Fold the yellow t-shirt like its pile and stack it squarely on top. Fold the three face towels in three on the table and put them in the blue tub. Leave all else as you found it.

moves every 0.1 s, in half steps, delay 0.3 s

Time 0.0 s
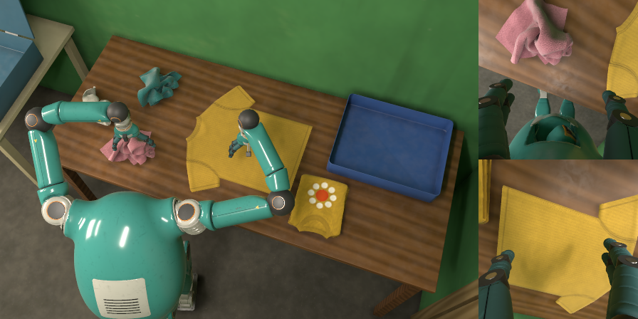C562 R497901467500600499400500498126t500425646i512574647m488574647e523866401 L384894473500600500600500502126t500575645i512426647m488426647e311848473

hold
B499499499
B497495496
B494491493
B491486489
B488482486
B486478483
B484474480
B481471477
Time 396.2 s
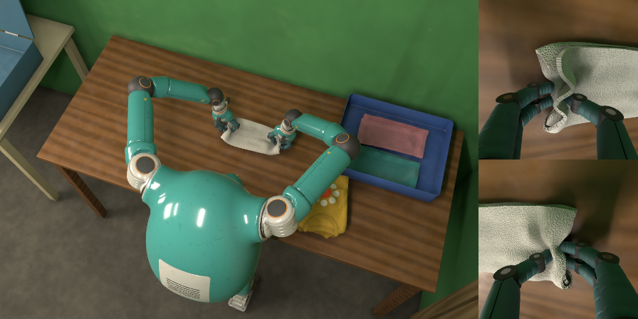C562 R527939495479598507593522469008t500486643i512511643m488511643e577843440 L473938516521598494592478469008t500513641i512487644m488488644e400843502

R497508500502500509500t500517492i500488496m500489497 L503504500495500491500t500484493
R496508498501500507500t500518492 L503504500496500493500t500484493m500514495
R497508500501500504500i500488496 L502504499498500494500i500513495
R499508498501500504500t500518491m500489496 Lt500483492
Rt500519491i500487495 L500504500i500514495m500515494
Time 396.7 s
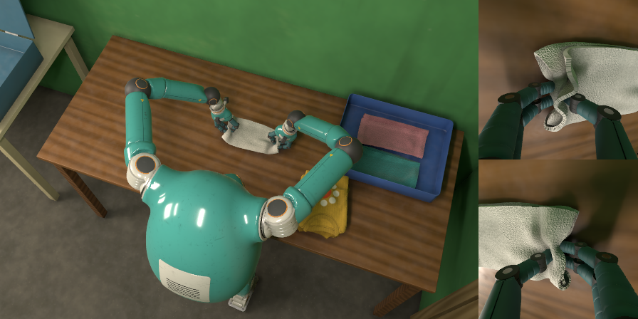C562 R526939496473596509591529470005t500487643i512510643m488509643e579845438 L474938515527596491591471469007t500512642i512488644m488488645e397845501

hold
hold
hold
Li500514494
R499508498 Lt500482492
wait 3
Lt500482491m500516493
hold
hold
R499492498 L501488502499500498500
R499474498498500501500 L501470502
R498462501500502503500m500488495 L501460502500502497500
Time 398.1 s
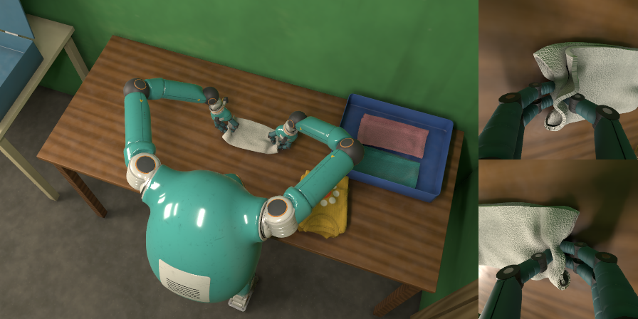C562 R526938496471595510590531470005t500488643i512510644m488509643e580846437 L474937515529595490590469470006t500511643i512488645m488488645e396846501

R500456500501502504500i500487495m500487495 L501456502499502496500e492474497
R500458500 L500458503497502497500
R501456502503502503500 L500458503
R502446506t500519491 L502446506
R503430510e501462492 L504430507499500498500
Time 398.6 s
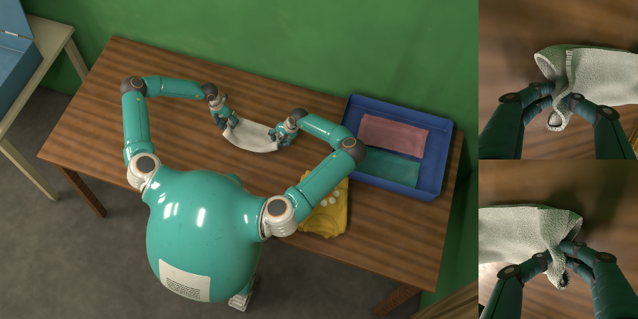C562 R526932496469595510589533469004t500489643i512509644m488510644e582842435 L474930516531594490589467469006t500511643i512488645m488488645e394842501

R503422513t500519490e498458494 L502424509
R506424513t500519490i500486494m500486494 L502424509
R505426512 L505426509
R503426513 L503428510
R504456507 L501456504
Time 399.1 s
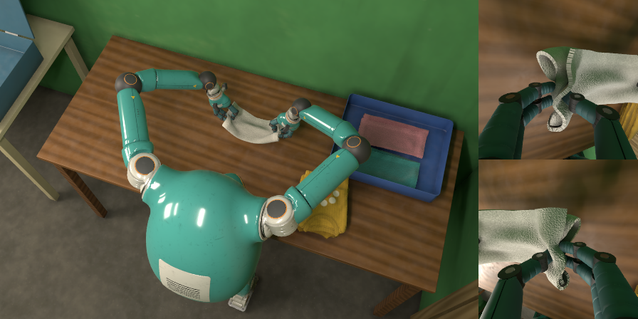C562 R526915498468594512589534469004t500489644i512509644m488509644e583833432 L475913517533594489589466469006t500511643i512488645m488488645e391834499

R500484503
R500502500 L501502502
hold
hold
hold
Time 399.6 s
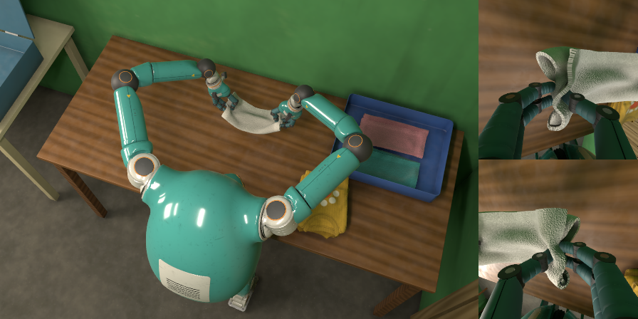C562 R527901500468594512589534469004t500489644i512509644m488509644e582828431 L475900519532594489589466469006t500511643i512488645m488488645e390828498

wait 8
B500498500
B500495499
B500491499
B500486499
B500482498
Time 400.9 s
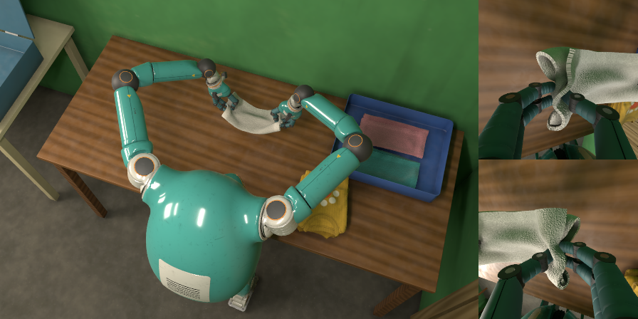C562 R527901500468594512589534469004t500489644i512509644m488509644e583828431 L475900519533594488589465469006t500511643i512488645m488488645e391829498

B500479497
B500477497
B500474497
B499471497
B499468497
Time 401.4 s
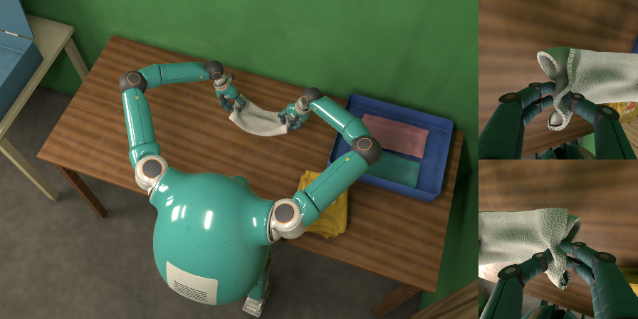C562 R536901497468594512588534468004t500489644i512509644m488509644e590828427 L484900516532594488588466468006t500511643i512488645m488488645e399829496

B500466497
B500464496
B500462496
L500500500 B500462496
B499461495
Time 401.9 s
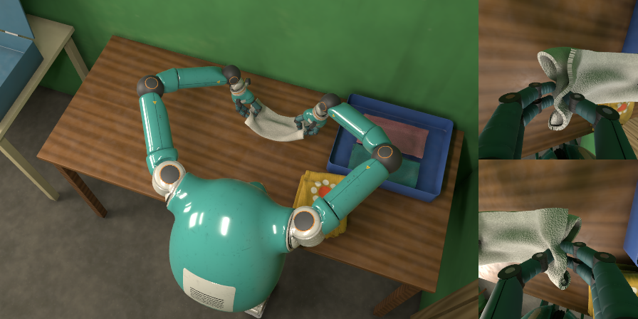C562 R552901491468594512588534467004t500489644i512509644m488509644e606828420 L500900510532594488588466467006t500511643i512488645m488488645e415829491

B499461495
B500461496
B500462496
B500463496
B499464496
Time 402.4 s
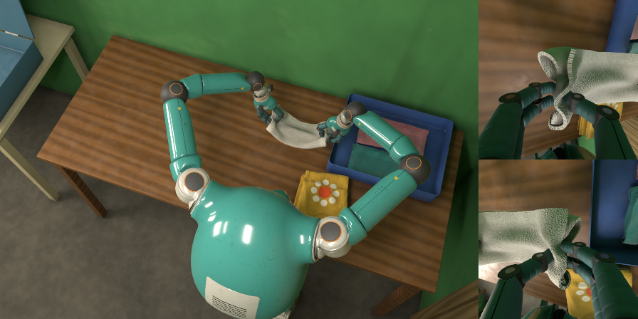C562 R573901482468594513587534466003t500489644i512509644m488509644e625828410 L522900502532594487587466466006t500511643i512488645m488488645e436829484

B499466496
B500468496
B500471497
B500474497
B500476497
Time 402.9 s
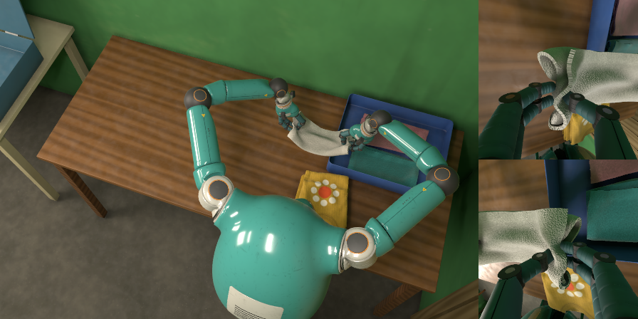C562 R593901473468594513587534464003t500489644i512509644m488509644e644828401 L542900494532594487587466465006t500511643i512488645m488488645e456829477

B500479498
B500483499
B500487499
B500491499
B500495499
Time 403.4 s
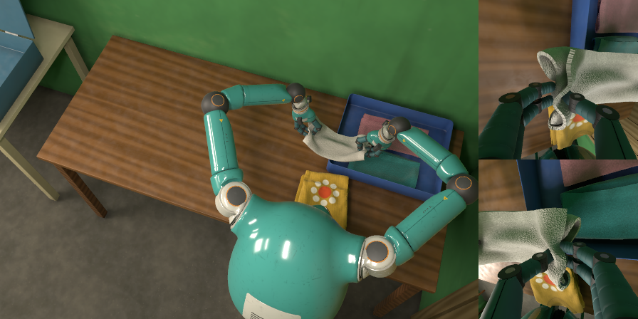C562 R607901467469594514587534463003t500489644i512509644m488509644e657828394 L556900488532594487587466464006t500511643i512488645m488488645e470829473

hold
hold
R544500496500498500500 L542502493500498500500
R590502492500496500500 L586502484
R612504489 L610502478500496500500
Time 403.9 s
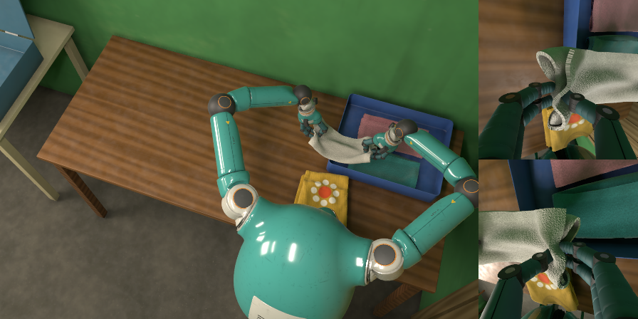C562 R611901465469594514586534463003t500489644i512509644m488509644e662828392 L561900487532594486587466463006t500511643i512488645m488488645e474829471

R609502489501496502500 L608502479
R604502490500494500500 L602502481502496499500
R604502490e513508478 L601502483502496499500e599504490
R607502490500496500500e510508484 L602502481500496500500
R602504490500496500500e508514488 L597506481500496500500
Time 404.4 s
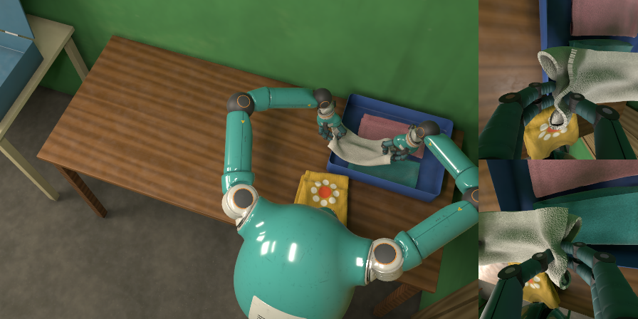C562 R632902463468594513587534465003t500489644i512509644m488509644e667831384 L581900483532594487587466466006t500511643i512488645m488488645e492830473

R567522493497498497500e503516500 L565522487501496502500
R530538498498500494500e500514506 L532536494504498505500
R508546501498500491500 L513546500504500505500
R507544499498500491500 L509544498502500506500
R506528500 L504526499
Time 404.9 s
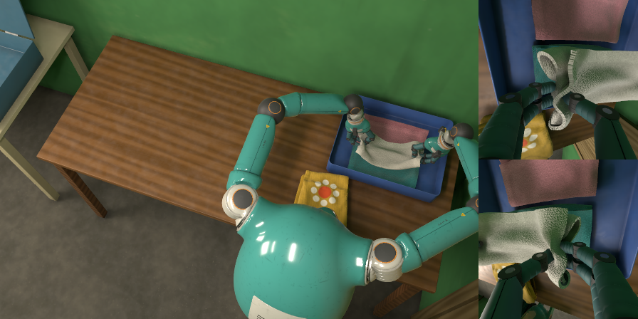C562 R658904460468594511589534468003t500489644i512509644m488509644e670835381 L606903479531594488589467468006t500511643i512488645m488488645e517833469

R503510500 L503508500i500515494
R500500500
hold
hold
R499520498 L497520500
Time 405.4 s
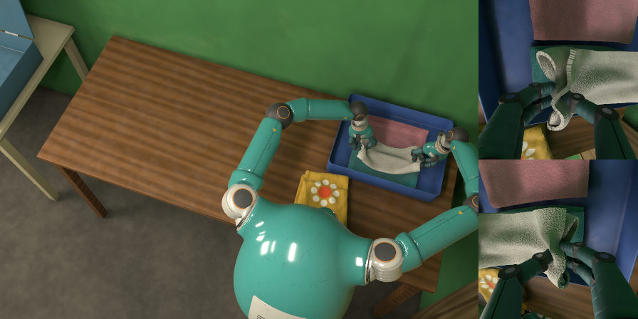C562 R660912460473596510590529468003t500489644i512509644m488509644e669838382 L608911479527596490590471468006t500511643i512488645m488488645e522838467

R496538498 L494538500501500502500
R495548497499500498500 L493548498
R496544498500500497500 L494544500501500502500
R497538497 L496538498
R499530498 L497532500
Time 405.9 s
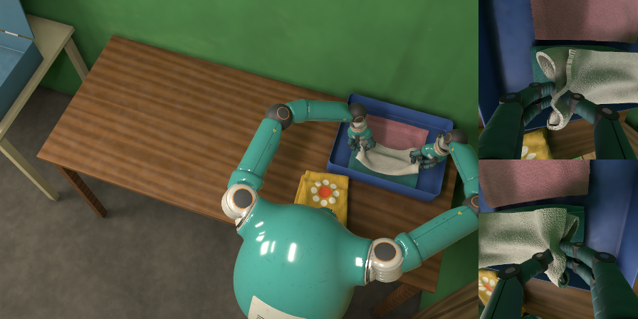C562 R659917459473596510590529468003t500489644i512509644m488509644e669840383 L607915479527596490590471468006t500511643i512488645m488488645e522840467

R500528500 L498528501
R503528500 L498528501
R503528500 L498528501
R502526499 L498526501
R500516500 L499516498
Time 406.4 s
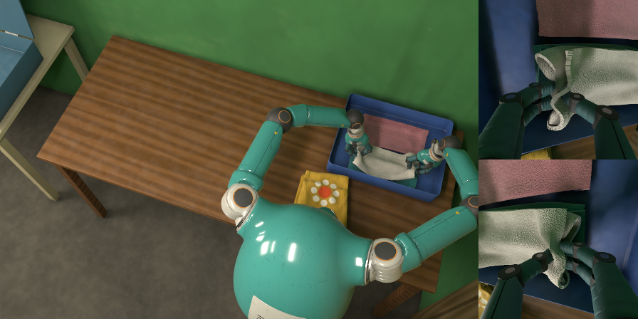C562 R659926459474596509590528468003t500489644i512509644m488509644e669844384 L606925479526596491591472468006t500511643i512488645m488488645e523845467

hold
L500500500
hold
hold
R504500499499500496500t500518491i500487495m500487495 L496500501501500504500t500484492i500514494m500515494
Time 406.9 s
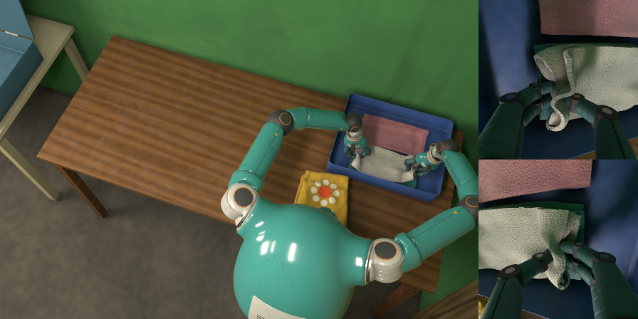C562 R659931459474596510590528468003t500489644i512509644m488509644e669847385 L606930479526596491591472468006t500511643i512488645m488488645e523848467

R510500499496500493500t500509496i500495498m500495498 L491500502502500509500t500492497i500506497m500508497
R512500498497500490500t500497500i500505501m500504501 L490498501503500510500t500503501i500498500m500498500
R512502498497500490500t500493502i500509502m500508502 L488498502503500510500t500509502i500492501m500493500
R510500499497500490500t500488502i500514502m500514502 L490498503503500510500t500512502i500488502m500489501
R504500499495500488500t500489501i500513501m500514501 L494500502503500510500t500511501m500490501
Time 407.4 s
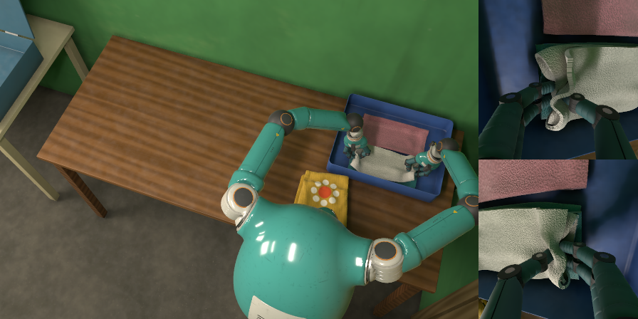C562 R660931459477597508591524468005t500488644i512510645m488510645e669846385 L605930479523597492591476467007t500512643i512488645m488487646e524848467

R504500499495500488500t500491500i500506500m500507500 L497500500505500512500t500508501i500495501m500495501
R504500499495500488500t500494500i500501500m500501500 L496500501505500512500t500502500i500499500
R503500497495500488500t500500499e492484512 L497500503505500512500t500498500
R503500497497500487500t500503500 L496500501505500512500
R507500499497500490500t500504500 L493500504503500510500
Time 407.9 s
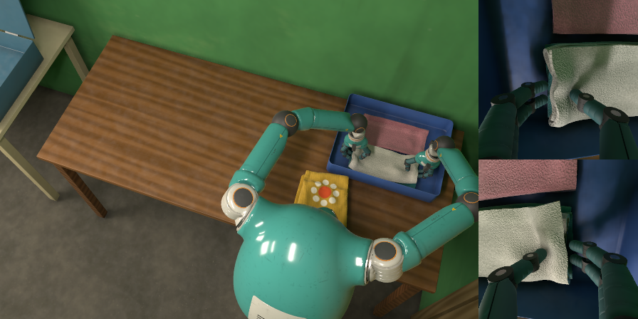C562 R662932458487599505593514467033t500474646i512524647m488524647e667844387 L603930479513599495593486467032t500526646i512477647m488477647e528846465

R512502495496500493500t500504500 L488502505502500509500t500498500
R515500495496500493500 L485500505504500507500
R515500495498500491500t500503500 L484500506504500507500
R515500495498500491500 L485500507504500507500t500496499
R513500494498500491500 L487500506502500509500
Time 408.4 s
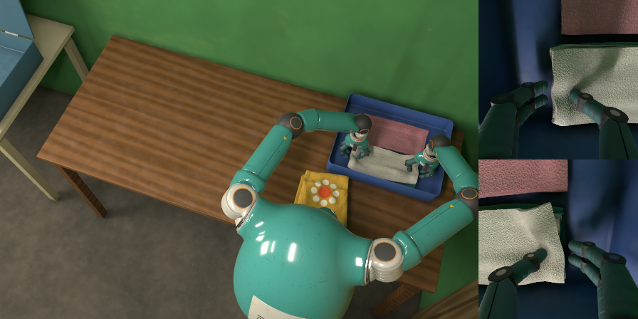C562 R665932457496600501594504467030t500475646i512523647m488523647e666842389 L601930480504600498594496467031t500526646i512477647m488477647e532846463

R513500494496500493500t500502499 L487500506503500510500
R513500497496500493500 L485500505504500507500
R507498499t500500499 Lt500497499
Rt500499500 Lt500498499
R500500500
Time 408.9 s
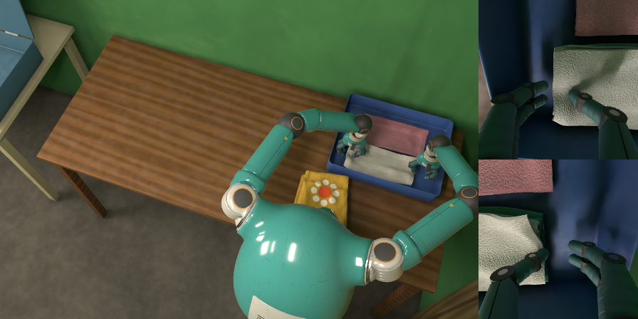C562 R668932456503600498594496467028t500478645i512523647m488523647e666841389 L597930482496600501594504467029t500523646i512477647m488477647e532845462

Rt500499501
Lt500501500
Rt500499500
R500492500 L500494500
R497478500 L500480500t500501501
R496466501 L501466502
R496464501 L500464500
R490452503t500495500i500505500m500505500 L502454499t500506500i500495500m500495500
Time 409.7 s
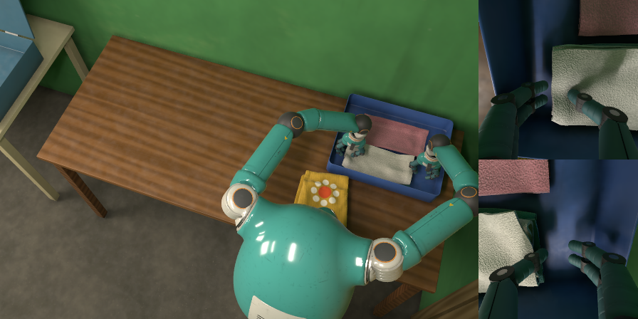C562 R669931456505600498594495467029t500476645i512523647m488523647e666840390 L596929482496600502594505467028t500522645i512477647m488477647e532844462

R480434507501500504500 L504436499499500498500
R471422509502500506500 L504422499498500494500i500495500e487450500
R468418509502500506500t500498500 L504420499496500493500
R475436508502500506500 L503436500
R487472503 L502472499
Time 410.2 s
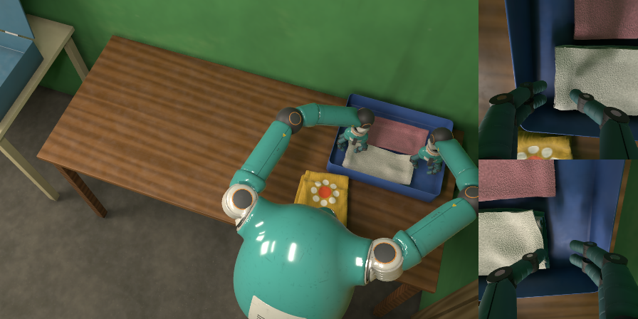C562 R666919457504600499594496467036t500473645i512526647m488526647e666834388 L596917482496600502594504467036t500527646i512474647m488474647e530837463

hold
R501500502
hold
R492488497t500492500i500508500m500508500 L493490495t500508500i500492500m500492500
R479472491t500483500i500517500m500517500 L481472490t500516500i500484500m500483500
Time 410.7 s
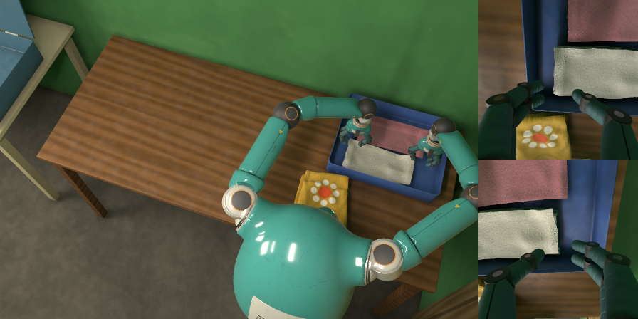C562 R661906459500600500594500466039t500471645i512528647m488527647e665829386 L597905481500600500594500467040t500529645i512472647m488472647e528830463

R470458486t500484500i500517500m500517500 L471456488t500516500i500484500
R466454484t500489500 L467452486
R466454484 L467454486
R467454486e495470491 L468454488
R464458483t500492500i500508500m500508500 L461460486t500508500i500492500m500492500
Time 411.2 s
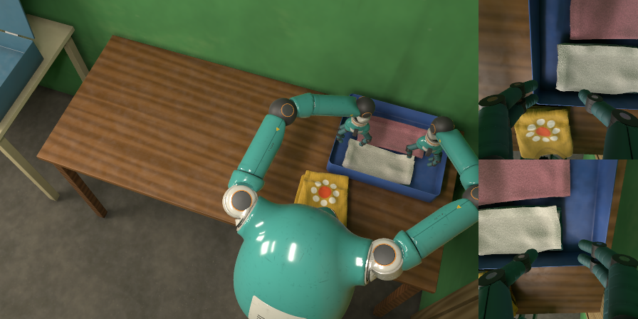C562 R658901457500600501594500466065t500458646i512540647m488540647e666826384 L594899480500600500594500467065t500542646i512460647m488460647e524825464

R459466477t500484500i500516500m500516500 L452468481t500516500i500484500m500484500
R454474471t500477500i500523500m500518500 L444476477t500523500i500478500m500478500
R453474469t500478500i500518500m500518500 L442476476t500522500i500477499m500477499
R451474471t500486500i500511500 L442476476t500514500
R454474471i500507499m500510499 L442476476
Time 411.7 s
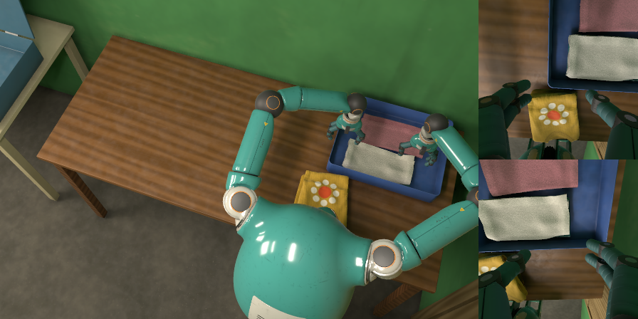C562 R648889453500600501594500466087t500447646i512552647m488552647e665819381 L583888475500600500594500467086t500553646i512449647m488449647e512816465

R454474471t500497499m500506499 L442476476t500503500e442472494
R453476469t500499500 L442476476
R464480476 L455482481t500501499
R482490489i500501500 L477492491
hold
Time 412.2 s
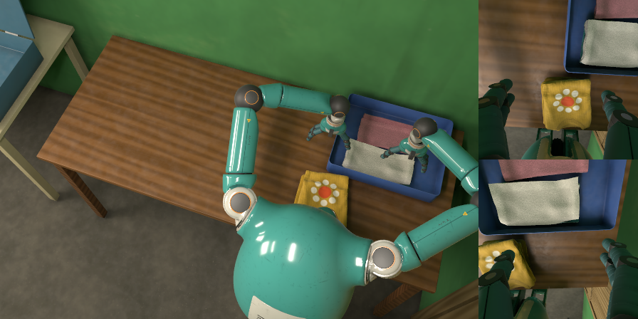C562 R635882445500600501594500466126t500426646i512572647m488573647e665814377 L568882468500600500594500467126t500575646i512426646m488426646e496808465

hold
hold
hold
R500500500499500498500
hold
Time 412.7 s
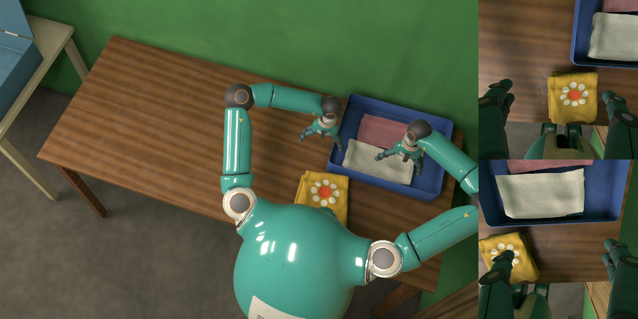C562 R630880442500600500594500466126t500425646i512574646m488574646e665813376 L562880466500600500594500467126t500575645i512426646m488426646e490806465

hold
hold
hold
hold
hold
